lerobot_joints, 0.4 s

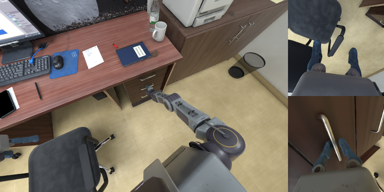R joints 60 8 5 36 1 34 91, 533 -310 438, 83 -16 -53, -52 10 -85, 15. L joints 152 6 -20 84 -12 -67 -10, 432 346 884, 0 0 -100, 0 -100 0, 72. Torso joints 253. Base. Camera 206 -33 1271, 31 -22 -93, -58 -81 0
{"right_j1.pos": 59.7, "right_j2.pos": 8.4, "right_j3.pos": 4.9, "right_j4.pos": 35.8, "right_j5.pos": 1.0, "right_j6.pos": 33.7, "right_j7.pos": 91.3, "right_grip.pos": 22, "left_j1.pos": 152.0, "left_j2.pos": 6.0, "left_j3.pos": -20.5, "left_j4.pos": 84.1, "left_j5.pos": -11.6, "left_j6.pos": -67.2, "left_j7.pos": -10.2, "left_grip.pos": 100, "t1.pos": 252.7, "forward.pos": 0.0, "left.pos": 0.0, "turn_left.pos": 0.0}

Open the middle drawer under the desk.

{"right_j1.pos": 63.4, "right_j2.pos": 8.8, "right_j3.pos": 4.7, "right_j4.pos": 47.2, "right_j5.pos": 0.9, "right_j6.pos": 41.6, "right_j7.pos": 91.0, "right_grip.pos": 0, "left_j1.pos": 152.1, "left_j2.pos": 5.9, "left_j3.pos": -20.6, "left_j4.pos": 84.5, "left_j5.pos": -11.6, "left_j6.pos": -67.0, "left_j7.pos": -10.3, "left_grip.pos": 100, "t1.pos": 252.8, "forward.pos": 0.0, "left.pos": -0.1, "turn_left.pos": 0.0}
